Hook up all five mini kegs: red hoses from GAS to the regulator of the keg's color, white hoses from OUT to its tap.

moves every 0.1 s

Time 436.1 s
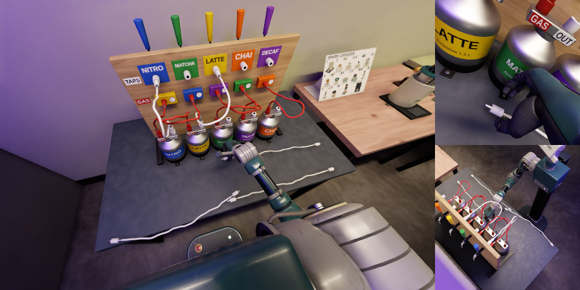C556 R513669348486599501487497599045t515517624i523577625m507576625r490540566l479539559e567633253 E484556

R500513500500499499500t500511500i501489500m500489500
R500515500t500502500i500497500m500498500
R500512500t501511498i499495499m500495498r500500499l500501499
R499509498t501500500i500498500m500497500r500499500l500500501
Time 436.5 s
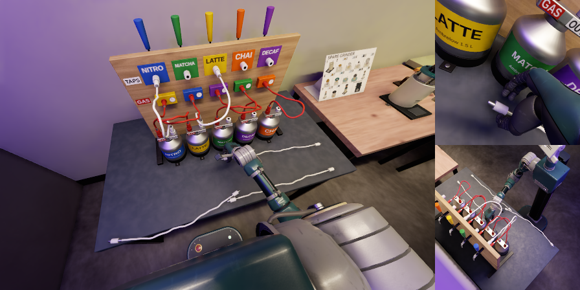C556 R513675348486599500486498599028t515526623i523570625m507569625r490540566l478539559e567634253 E484556

R500507498t500502500i500496500r500499500
R500507499t500501501i500497501m500497501
R500506499t500504500i500498500m500497499r500501500l501500500
R499503499t502519495i499491497m499490496r500501498l501501498
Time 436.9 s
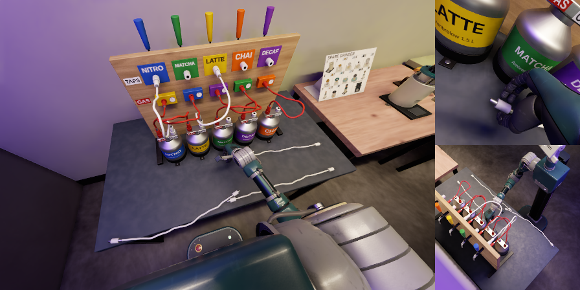C556 R513678348486599501486497599022t515528624i524566625m507565625r490540566l479539560e566634252 E484556

Rt499500500i500499500m500499500r500501500l501500500
Rt500501500i500498500m500499500r500500499l500500499
Rt499500500r500500497l500500498
Ri500497499
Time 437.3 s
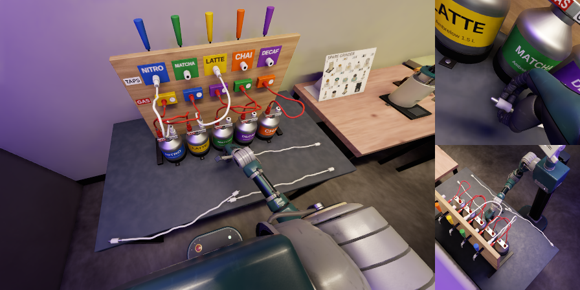C556 R513678348486599501486497599016t516531623i523563625m506562624r490540564l479539558e566634252 E484556

Rt500505499i500497499m500498500r500500497l500500497
Rt501517494i499491497m499492497r500501498l500501498
Rt503530487i498485495m499486494r500501497l500501498
Rt505534483i497482493m499483492l501501498
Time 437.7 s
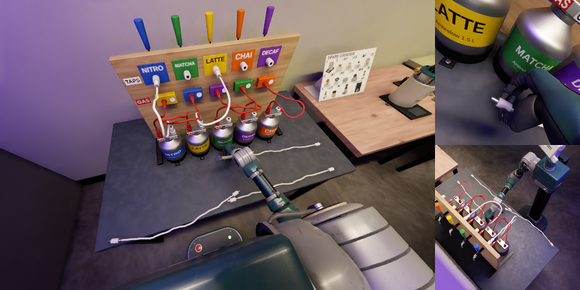C556 R513678348486599501486497599012t515534623i524561624m506561624r490541560l479540555e566634252 E484556

Rt504531486i497483494r500500497l501501498
Rt504527488i497485495m499485494r500501497l500501498
Rt503523491i498487496m499488495l500500498
Rt503525489i498486495m500487495r499501498l500500498
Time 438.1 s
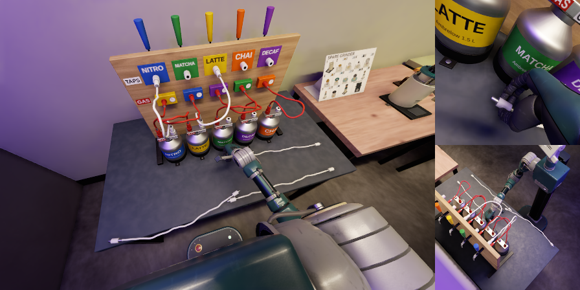C556 R513678348486599501486497599012t516534623i523561625m506561624r490542557l479541552e566634252 E484556

Rt503529487i498484494m500485494r499501498l500501498
Rt504533484i498482492m500484492
Rt504534482i498481492m499483491
hold
hold
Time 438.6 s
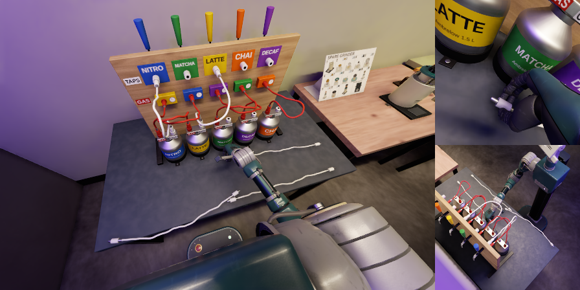C556 R513678348487599501486497599011t516534623i524561625m507560624r490543556l478542551e566634252 E484556

R499495499
R499489499
R500482499t504531485i497483493m498484492
R500477498t503524490i498487495m498488494
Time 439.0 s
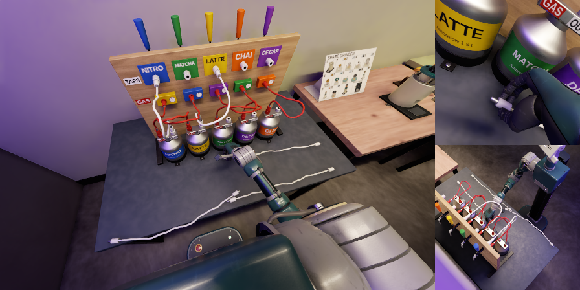C556 R513674347486599500486498599011t516534623i524561625m507561624r490543556l478542551e567634252 E484556

R500471497499499501500t502523491i498488496m499488495
R501465495497499502500
R502459493495498504500
R503455491493497506500t503525489i498487495m499487494
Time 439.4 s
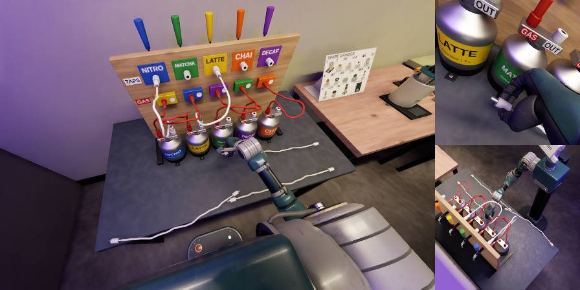C556 R514659346483598496484501599012t516534623i524561625m507561625r490543556l478542551e570632256 E484556

R504452489490496509500t504529487i497485494m499485493
R505450487487496511500t504533484i497483493m499483491
R505449486485497512500t504534482i497482492m499482490
R505450485484497513500t504536482i497479492m498480490
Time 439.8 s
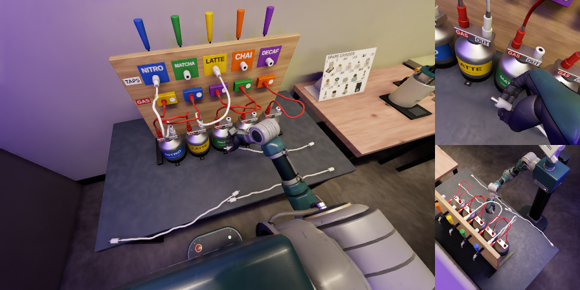C556 R515641340471594481478513597011t516534623i523561625m507561624r490543556l478542551e575628264 E484556

R505451484484498513500i497480492e507489523
R505451483484499512500e519481523
R505450483485501511500e532472523
R505450483485502510500t504534484i499483493m496482491e537466521
